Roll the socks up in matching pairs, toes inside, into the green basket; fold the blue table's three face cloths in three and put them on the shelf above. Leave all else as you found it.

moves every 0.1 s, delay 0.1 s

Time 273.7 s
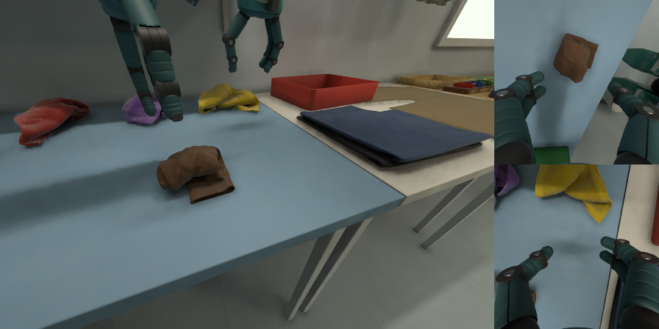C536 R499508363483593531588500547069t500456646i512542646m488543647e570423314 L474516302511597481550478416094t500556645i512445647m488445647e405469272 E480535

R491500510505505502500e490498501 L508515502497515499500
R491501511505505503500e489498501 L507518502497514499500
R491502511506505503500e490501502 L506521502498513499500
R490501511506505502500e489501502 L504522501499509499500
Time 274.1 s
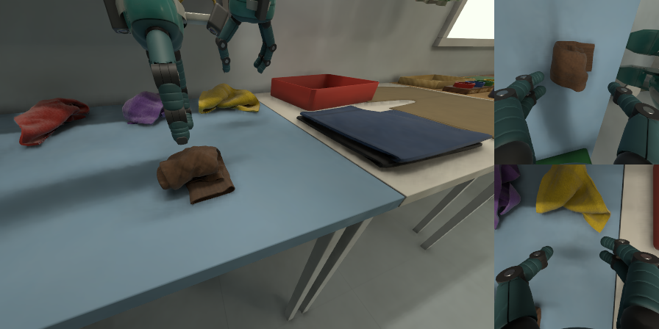C536 R495508368482590540591500541069t500456646i512542646m488543647e566422315 L477523302508596474530473409094t500556645i512445647m488445647e411473275 E480535

R490501510504505502500 L502523499499504500500
R491501509503504501500 L501521499500502500500
R494502508503503501500 L501519499
R496501505502502501500 L500514499
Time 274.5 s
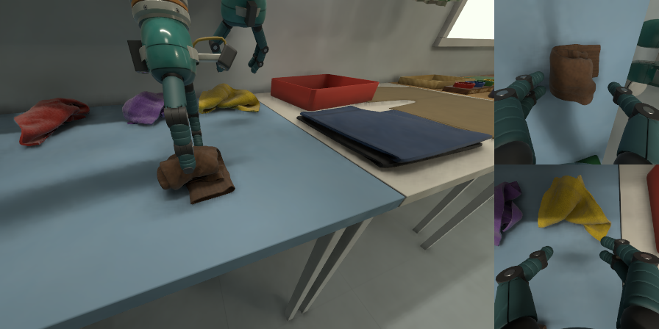C536 R492509372483587546594500535069t500456646i512542646m488543647e561423316 L478533302507596473526472407094t500556645i512445647m488445647e412478274 E480535

R497500504 L500510499
R498500502501500500500
hold
L500500500
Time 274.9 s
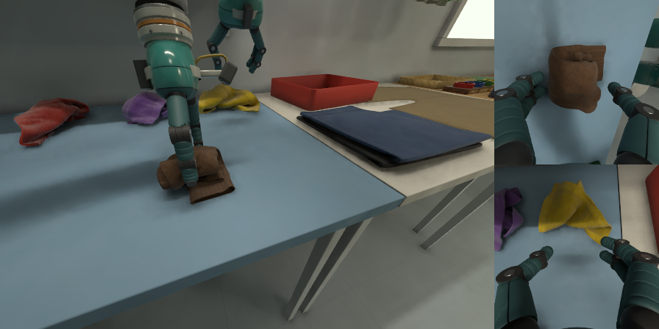C536 R491509373483587547594500534069t500456646i512542646m488543647e560424316 L478535302508596474526472407094t500556645i512445647m488445647e412480274 E480535

hold
Lt500495500i500504500m500504500
Lt500487500i500511500m500512500
Li500511500m500512500
Li500511500m500512500
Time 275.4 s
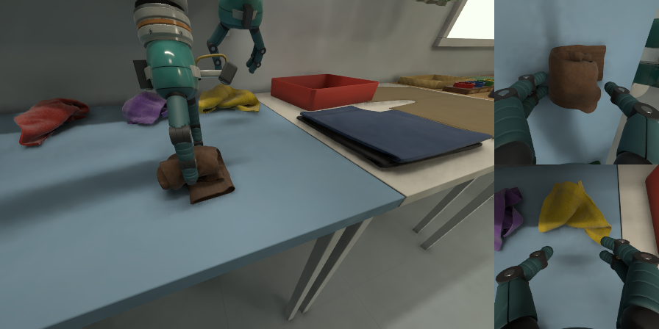C536 R491509373483587547594500534069t500456646i512542646m488543647e560424316 L478535302508596474526473407075t500546646i512454647m488455647e412480274 E480535

Lt500496500i500512500m500512500
Lt500497500i500512500m500512500
Lt500495500i500512500m500512500
Lt500489500i500512500m500512500
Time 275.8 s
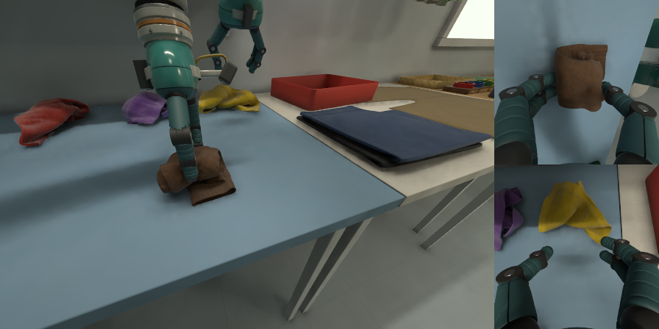C536 R491509373483587547594500534069t500456646i512542646m488543647e560424316 L478535302508596474526473407059t500542646i512466647m488467647e412480274 E480535

Lt500488500i500512500m500512500
Lt500488500i500512500m500511500
Lt500488500i500506500m500506500
Lt500488500i500505500m500504500
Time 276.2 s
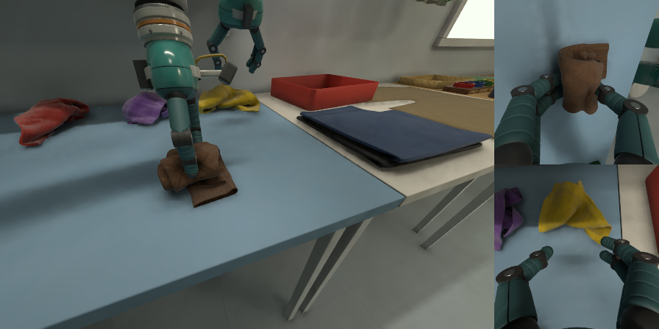C536 R491509373483587547594500534069t500456646i512542646m488543647e560424316 L478535302508596474526473407029t500527646i512480647m488481647e412480274 E480535

L500501500t500497499i500504499m500504499
Lt500495498i500509498m500508498
Lt500493497i500510497m500511497
hold
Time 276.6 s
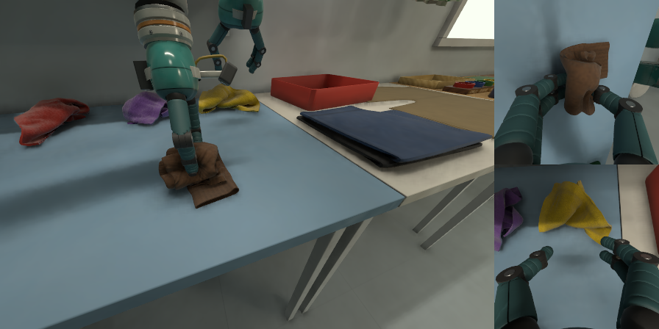C536 R491509373483587547594500534069t500456646i512542646m488543647e560424316 L478536302508596474526473407017t500520644i512486646m488486646e412480274 E480535

hold
Li500505499
L500501500
Li500504499m500504499
L500501500t500495499
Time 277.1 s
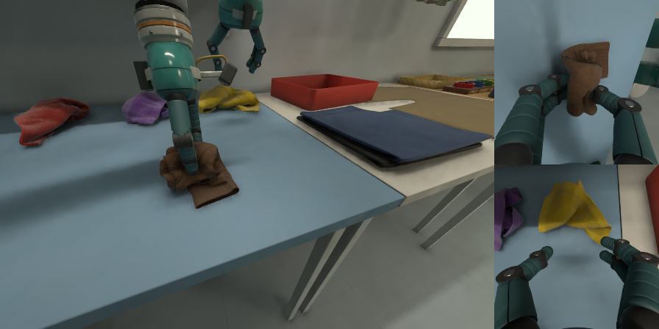C536 R491509373483587547594500534069t500456646i512542646m488543647e560424316 L478536302508596474526473407015t500520645i512488646m488488646e412480274 E480535

L500501500t500496499i500503499
Lm500503499
L500501500t500497499i500502499
Li500502500m500502500
L500501500t500498500i500501500
L500501500m500502500
hold
L500501500t500498500
Li500501500m500502500
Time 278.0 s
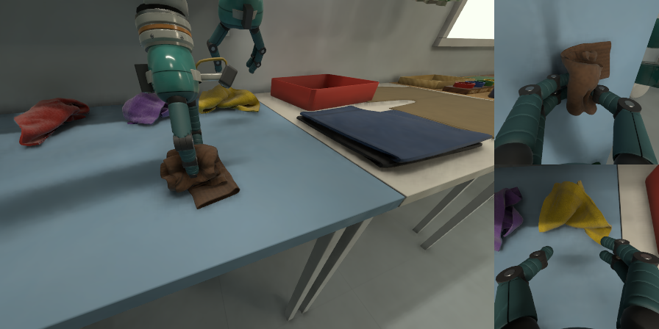C536 R491509373483587547594500534069t500456646i512542646m488543647e560424316 L478536302508596474526473407017t500521645i512487646m488488647e412480274 E480535

L500501500t500499500
L500501500
hold
L500501500
hold
L500501500
Lm500501499
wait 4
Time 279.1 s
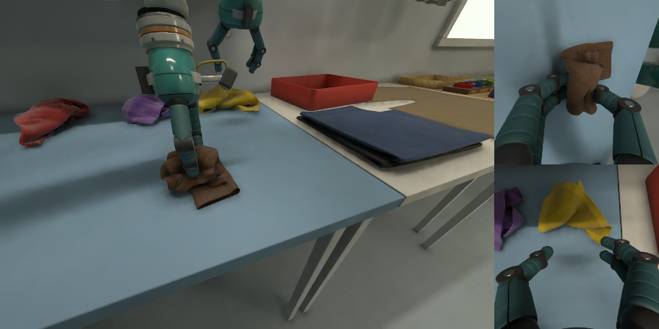C536 R491509373483587547594500534069t500456646i512542646m488543647e560424316 L478537302508596474526472407018t500522646i512487647m488487647e412480274 E480535

hold
L500494499503500501500
L500486498506500502500
L499476497510498503500
L498470496512497504500
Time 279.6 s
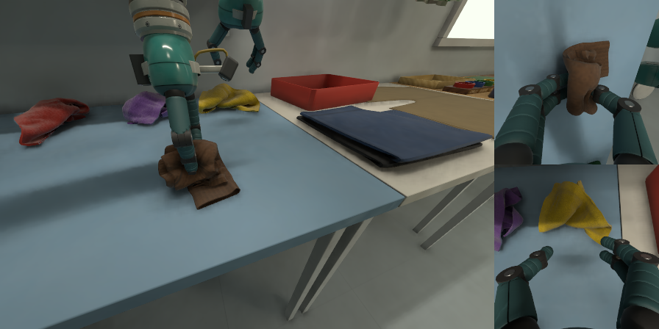C536 R491509373483587547594500534069t500456646i512542646m488543647e560424316 L477531301505598482528481406018t500522646i512487647m488487647e410477273 E480535

L494468495512494504500
L489469493511491503500
L485472492510489503500
L483476491508488503500
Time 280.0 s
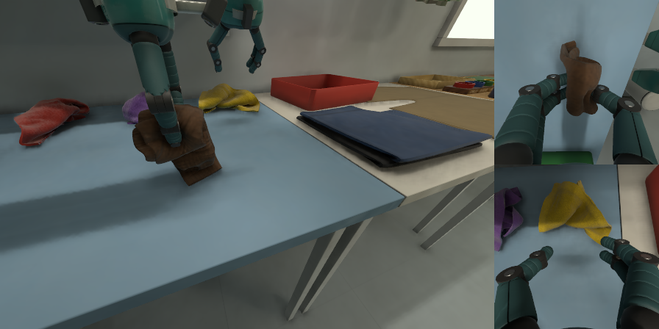C536 R491509373483587547594500534069t500456646i512542646m488543647e560424316 L474520299501600498537498407018t500522646i512487647m488487647e405470272 E480535

L480479490506486504500
L478482490504486504500
L476483490503485503500e482476488
L474486489503485503500e480473485
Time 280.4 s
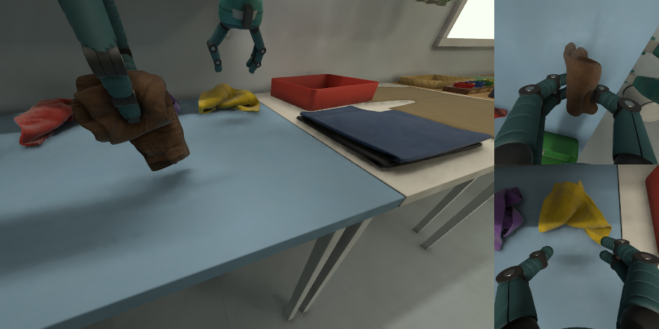C536 R491509373483587547594500534069t500456646i512542646m488543647e560424316 L463510295495600507558509419018t500522646i512487647m488487647e396460267 E480535

L472487488502485503500
L471488488502485503500
L470489488501485503500
L470491488501485502500
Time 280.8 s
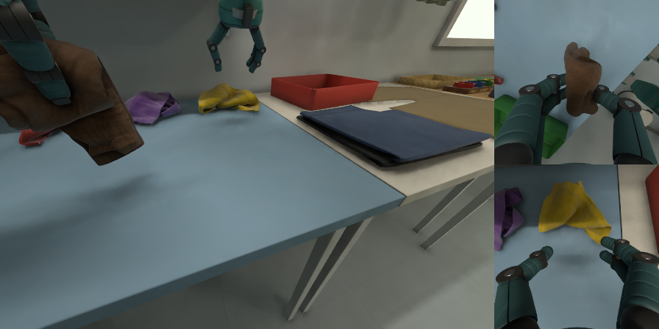C535 R493508373483587547594500534069t500456646i512542646m488543647e562423315 L454505290489599509572514432018t500522646i512487647m488487647e391455261 E480535

L470492488502486502500
L470493488502486502500
L469493488501486502500
L469494488501486502500
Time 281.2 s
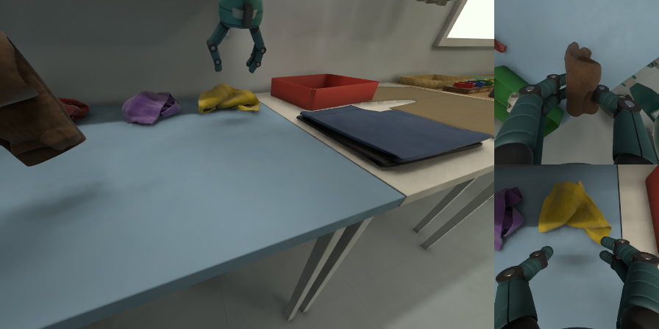C535 R493508373483587547594500534069t500456646i512542646m488543647e562423315 L441501285485598509584517449018t500522646i512487647m488487647e383451251 E480535

L469496488501486502500
L469498488501487502500e485493471
L469499488501487502500e486493470
L469500487501486502500e488494470
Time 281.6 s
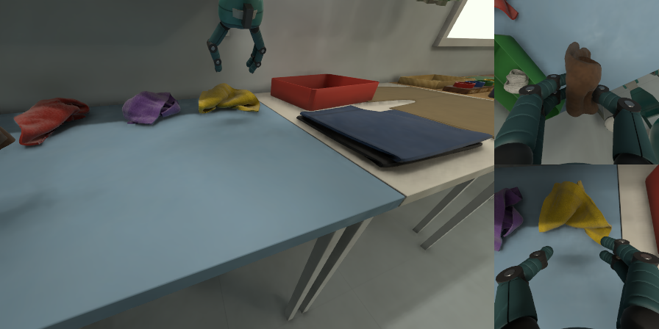C536 R491508373483587547594500534069t500456646i512542646m488543647e560423316 L424500279480598507593521471018t500522646i512487647m488487647e372448235 E480535

L469501487500486502500e489494470
L468499488500486502500
L469500488500486502500
L469500488500486503500
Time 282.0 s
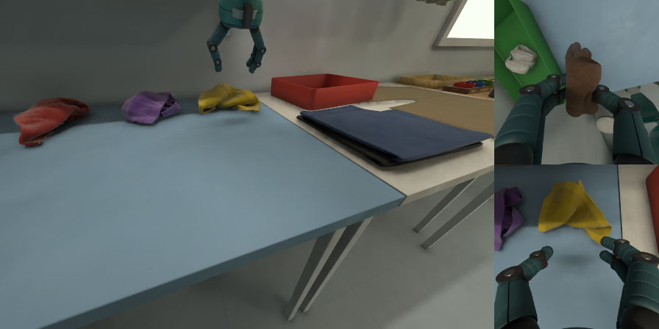C535 R493508373483587547594500534069t500456646i512542646m488543647e562423315 L412500273477597502597524491018t500522646i512487647m488487647e370446222 E480535

L469500488500487503500
L469500488500487502500
L469500488500487501500
L468500488500488501500
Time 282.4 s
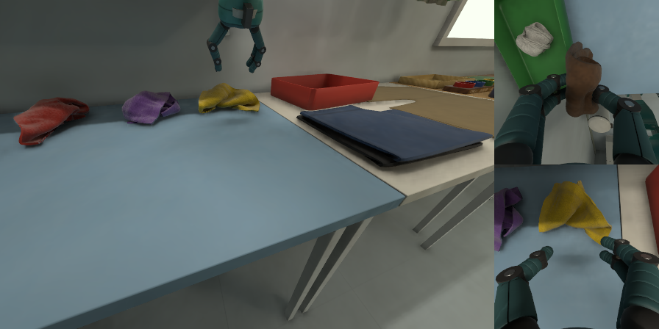C535 R493508373483587547594500534069t500456646i512542646m488543647e562423315 L398500268474596497596526510018t500522646i512487647m488487647e368444210 E480535

L468500488500489501500
L469500488500490501500
L469501488500491501500
L469504488500492501500
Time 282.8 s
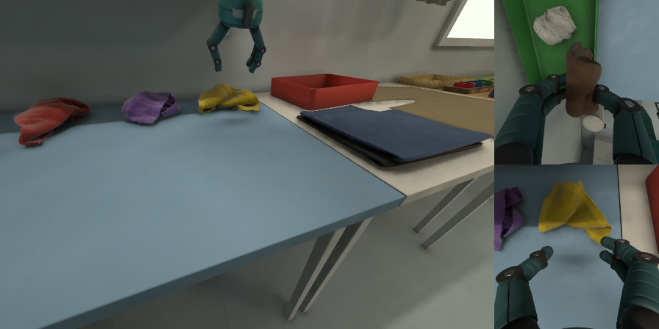C535 R493508373483587547594500534069t500456646i512542646m488543647e562423315 L384500263473596493593527525018t500522646i512487647m488487647e368441199 E480535

L471511489500494500500
L473517490500495500500
L479521493
L486522495500499501500
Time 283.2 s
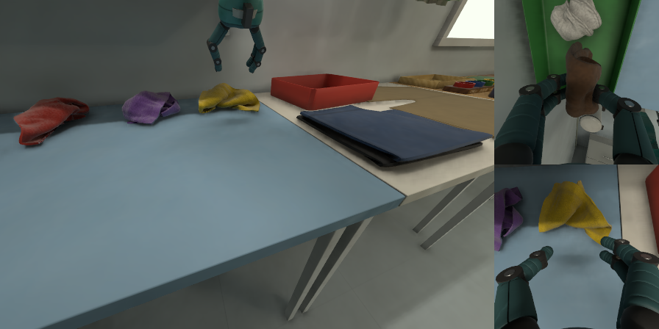C535 R493508373483587547594500534069t500456646i512542646m488543647e562423315 L374506259474596491591527532018t500522646i512487647m488487647e369440193 E480535

L492518497
L496513499
L499507500
hold
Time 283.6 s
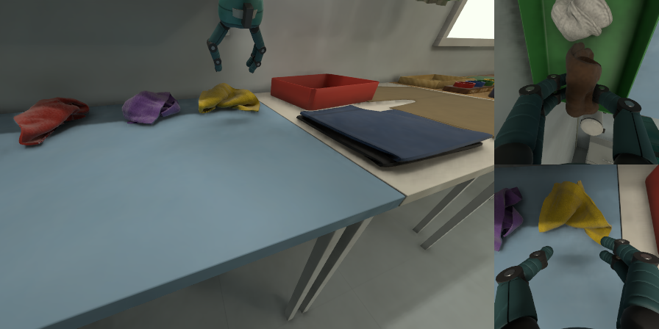C535 R493508373483587547594500534069t500456646i512542646m488543647e562423315 L371513258474596491591528532018t500522646i512487647m488487647e369441192 E480535

hold
hold
L500500500
hold
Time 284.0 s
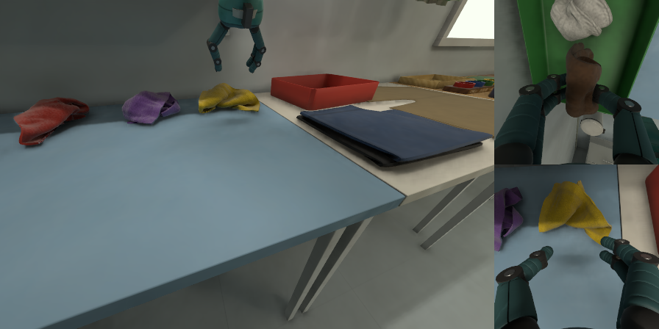C535 R493508373483587547594500534069t500456646i512542646m488543647e562423315 L371513258474596491591528532018t500522646i512487647m488487647e369441192 E480535

hold
hold
hold
hold
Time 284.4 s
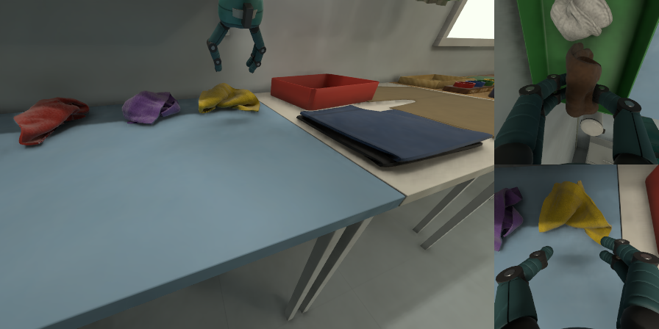C535 R493508373483587547594500534069t500456646i512542646m488543647e562423315 L371513258474596491591528532018t500522646i512487647m488487647e369441192 E480535

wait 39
L501501499
L502503498
L503506497
L504508496
L504509495
